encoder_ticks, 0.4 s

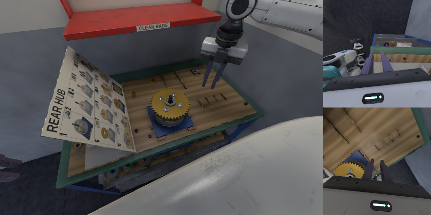R joints 114 71 -105 109 100 -95 -93, 408 -363 173, 0 0 -100, -76 -65 0, 24. L joints 88 78 -80 123 98 -92 -38, 360 315 144, 1 -10 -99, 100 10 0, 27. Torso joints 338. Base. Head -24 52. Camera 139 -30 500, 57 -25 -79, -40 -92 0
3343,2860,849,3291,3182,972,985,24,3049,2932,1139,3449,3160,996,1611,27,338,0,0,2048,1778,2637

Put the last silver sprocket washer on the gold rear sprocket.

3344,2861,850,3293,3181,971,986,24,3049,2930,1139,3449,3160,997,1612,27,338,3,0,1984,1779,2637
